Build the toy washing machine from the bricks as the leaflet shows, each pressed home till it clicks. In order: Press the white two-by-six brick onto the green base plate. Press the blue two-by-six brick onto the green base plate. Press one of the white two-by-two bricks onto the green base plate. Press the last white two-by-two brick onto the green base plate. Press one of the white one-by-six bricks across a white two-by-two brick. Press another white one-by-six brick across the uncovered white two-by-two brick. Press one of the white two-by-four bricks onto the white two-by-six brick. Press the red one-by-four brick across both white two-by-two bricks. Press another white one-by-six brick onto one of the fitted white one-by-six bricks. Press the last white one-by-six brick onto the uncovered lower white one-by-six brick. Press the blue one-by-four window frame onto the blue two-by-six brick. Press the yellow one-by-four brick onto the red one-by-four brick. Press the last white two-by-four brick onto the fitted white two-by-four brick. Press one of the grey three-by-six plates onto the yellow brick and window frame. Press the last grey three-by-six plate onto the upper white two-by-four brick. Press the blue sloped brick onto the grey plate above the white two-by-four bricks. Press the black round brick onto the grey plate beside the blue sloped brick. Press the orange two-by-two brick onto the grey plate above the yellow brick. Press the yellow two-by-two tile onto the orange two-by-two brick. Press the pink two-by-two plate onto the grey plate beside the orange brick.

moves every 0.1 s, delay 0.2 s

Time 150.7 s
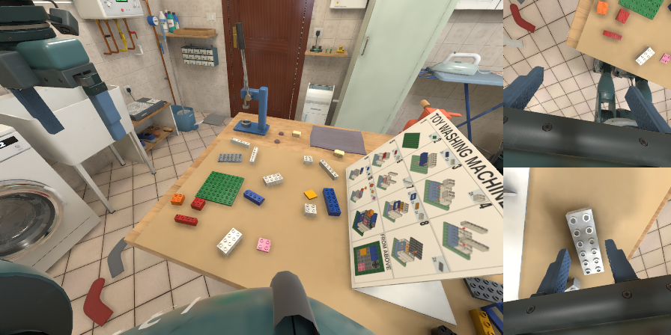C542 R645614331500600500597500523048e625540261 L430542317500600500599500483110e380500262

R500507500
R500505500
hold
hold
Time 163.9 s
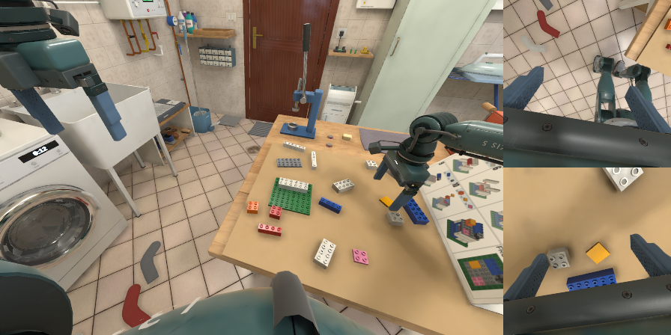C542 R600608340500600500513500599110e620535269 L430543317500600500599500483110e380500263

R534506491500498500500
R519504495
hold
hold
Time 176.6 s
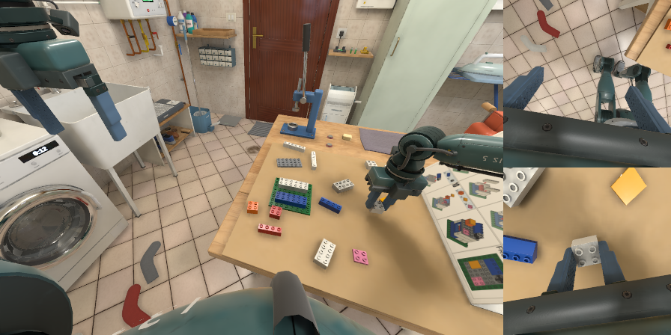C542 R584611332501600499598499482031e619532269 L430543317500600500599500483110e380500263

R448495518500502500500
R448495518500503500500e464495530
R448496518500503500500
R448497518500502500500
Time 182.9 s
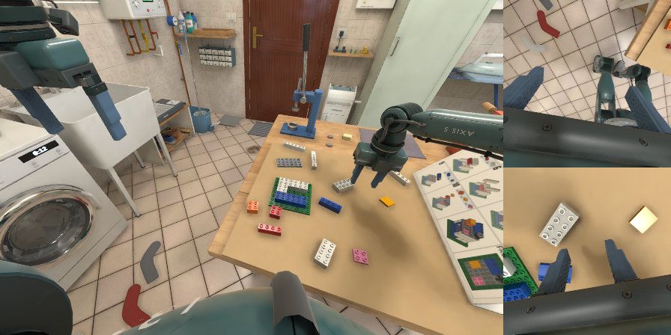C542 R586606348500600500596500471048e611533279 L430542317500600500599500483110e380500263

R532500498501501499500
R517500499
R506500500
hold
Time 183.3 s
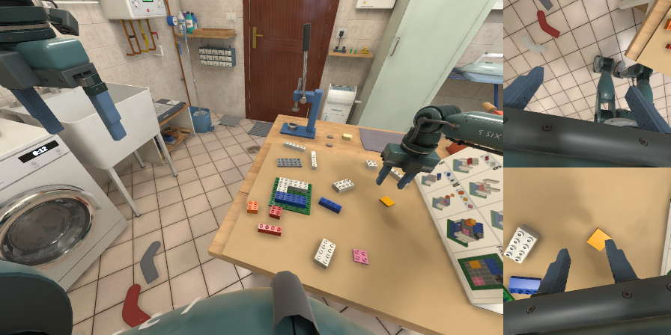C542 R604606347500600500595500470048e615534274 L430542317500600500599500483110e380500263

hold
B501500501
B508498511
B520497529
B532496546
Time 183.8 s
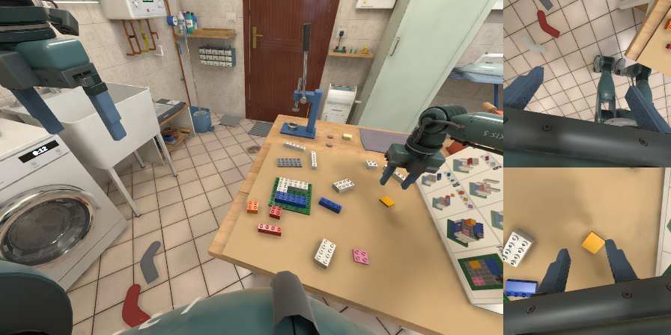C542 R606606347500600500595500470048e616534274 L430542317500600500599500483110e380500263

B538495553
B536495549
B526496536
B512499517
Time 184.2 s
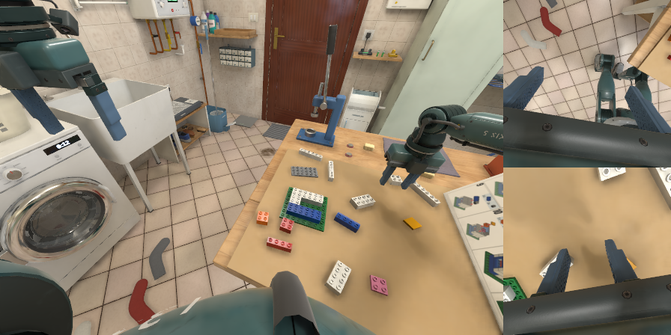C542 R606606347500600500595500470048e616534274 L430543317500600500599500483110e380500262

hold
hold
hold
hold
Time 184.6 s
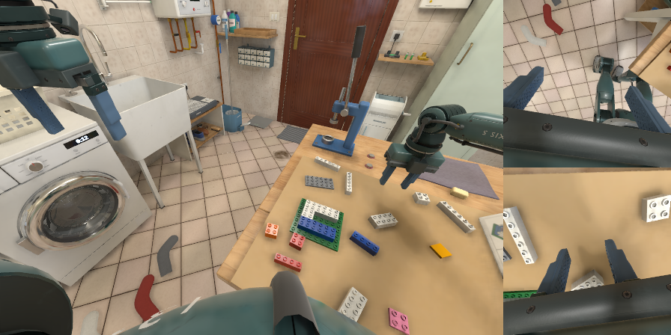C542 R606606347501600500595500470048e616534274 L430543317500600500599500483110e380500262

hold
hold
R509501499
R520502499
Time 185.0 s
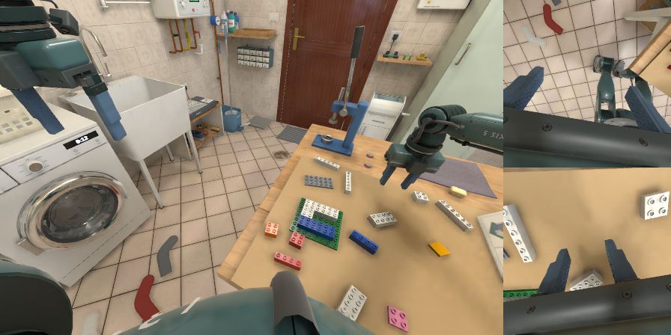C542 R606606347500600500595500470048e616534274 L430543317500600500599500483110e380500263

R532503498
R539503498
R543505497
R542506497
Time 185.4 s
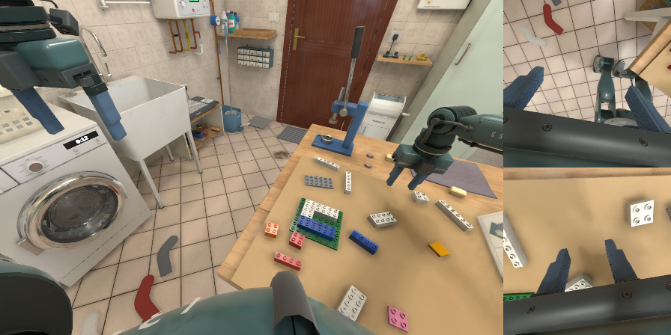C542 R613606347500600500595500470048e617536273 L430543317500600500599500483110e380500263

R534507497499500500500
R524507498
R513504500
hold
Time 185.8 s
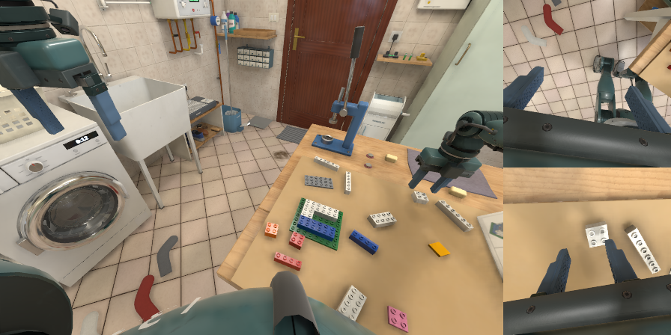C542 R630609346500600500595500470048e617539273 L430542317500600500599500483110e380500263

hold
hold
R499505499500501500500
R499510499
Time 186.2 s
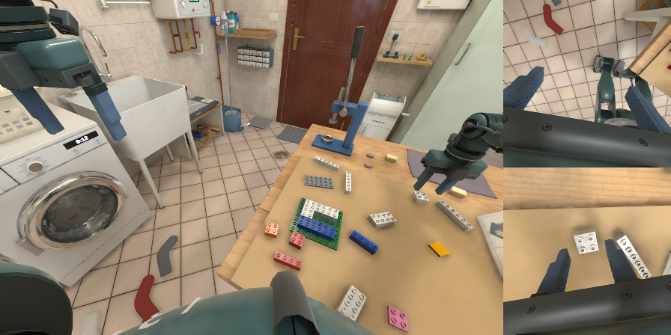C542 R633610346500600500595500470048e616540274 L430543317500600500599500483110e380500263

R499515499
R499516500
R499514500
R500511500
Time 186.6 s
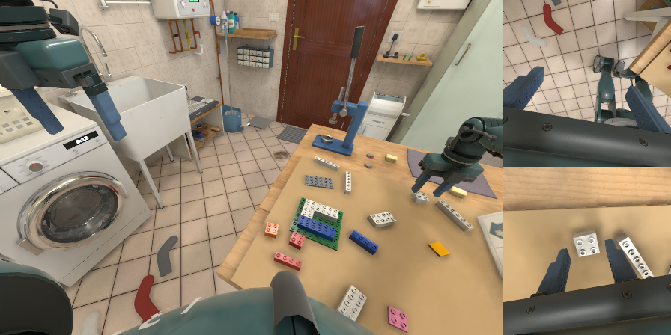C542 R633613346500600500595500469048e616542274 L430543317500600500599500483110e380500263

R500508500
R500505500
hold
hold
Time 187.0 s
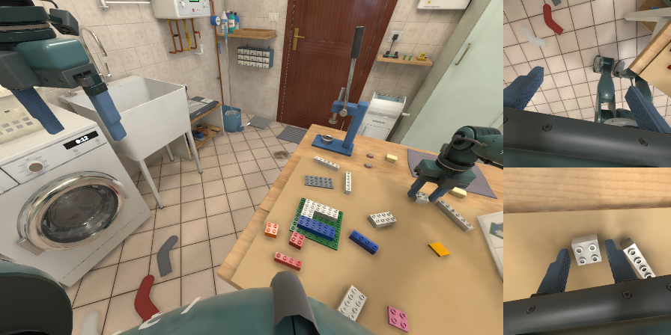C542 R633618346500600500595500469048e615544275 L430543317500600500599500483110e380500263

R500500500500500500460
R500500500500500500460
R500500500500500500460
R500500500500500500462
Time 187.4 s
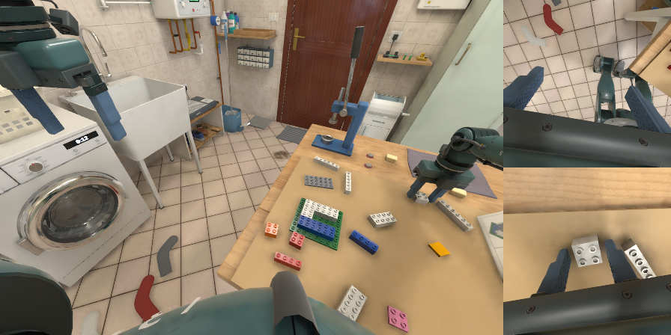C542 R633619346500600500595500469043e615545275 L430543317500600500599500483110e380500263

hold
hold
R499499500
R494491498500501500500
R487483496
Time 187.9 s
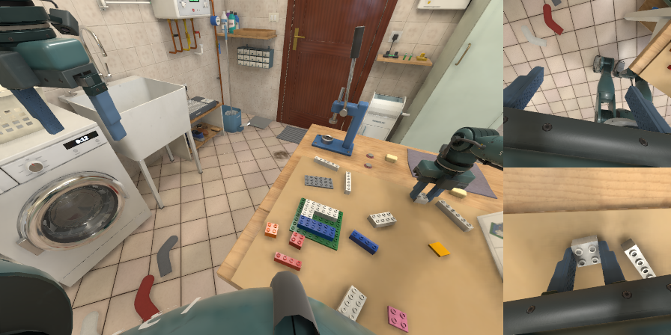C542 R633619346500600500595500469031e615545275 L430543317500600500599500483110e380500263

R473481492500502500500
R459484488500502500500
R452488486500502500500e509482485
R451490486500503500500e505485491
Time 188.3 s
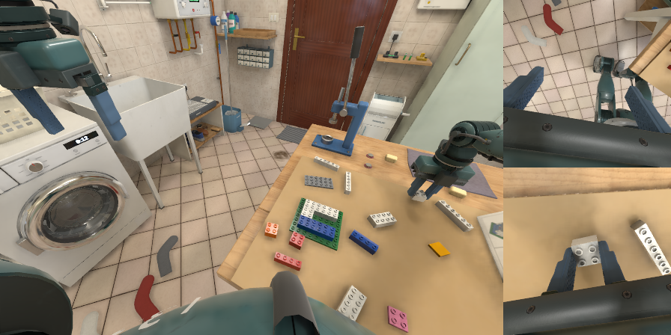C542 R624613343500600500594500467031e618540271 L430543317500600500599500483110e380500263

R450493486500503501500
R450494485499502501500
R450494485499502501500
R450495486500503500500
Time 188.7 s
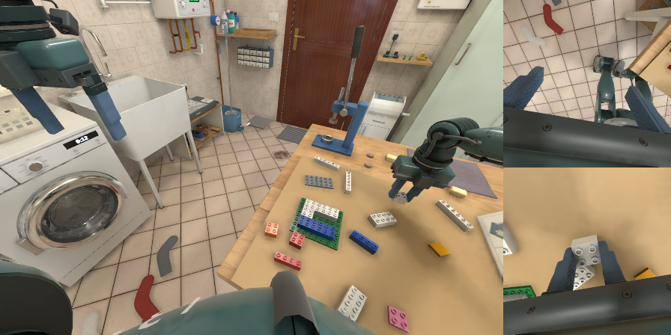C542 R604609337500600500593500464031e621534266 L430542317500600500599500483110e380500263

R450496486500503500500
R450496486
R450497485500502501500e490493513
R451498485500503501500e488493515
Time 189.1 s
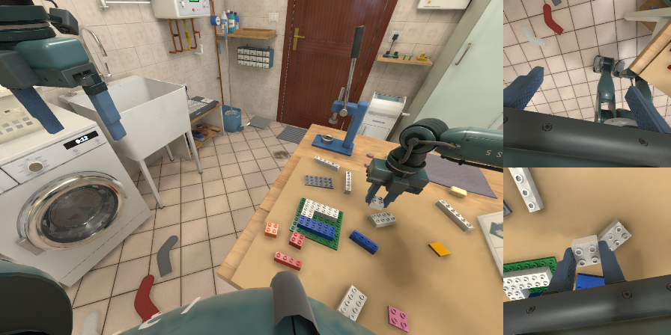C542 R583607330501600500592499460031e620532267 L430542317500600500599500483110e380500263

R451500485499503500500e485494518
R452503486499503500500
R461508489
R473510492500501501500
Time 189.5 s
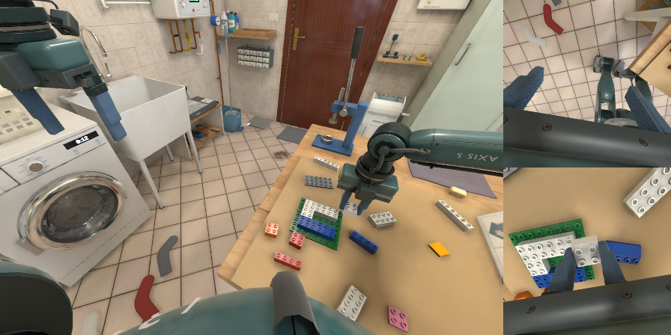C542 R562606324501600499590499457031e615530274 L430543317500600500599500483110e380500263

R487508496
hold
R500500500
R500500500
